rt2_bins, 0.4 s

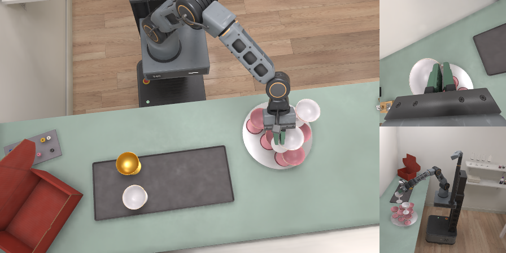R 578 358 288, 74 9 -67, -9 -97 -23, 8. Base. Camera 741 38 1165, -26 3 -96, 11 99 0

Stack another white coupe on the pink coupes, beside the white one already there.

0 121 173 113 128 128 146 255 128 128 128
